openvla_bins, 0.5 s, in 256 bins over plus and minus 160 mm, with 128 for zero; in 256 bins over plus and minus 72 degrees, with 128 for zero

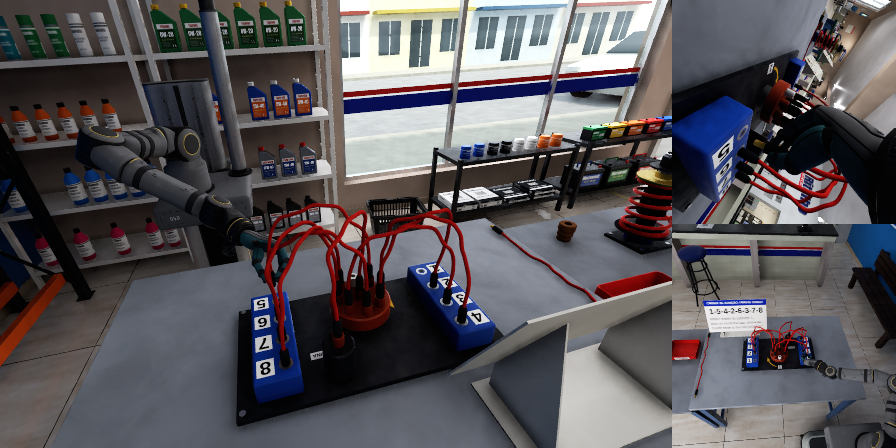R -133 110 672, 24 78 -58, 97 -16 20, 10, tips 14 25 104, 19 47 105, 4 49 105. Base. Camera 531, -5 -87 -48

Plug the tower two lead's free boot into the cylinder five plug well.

130 133 128 130 129 128 0 128 128 128 128 128 128 128 128 128 128 128 128
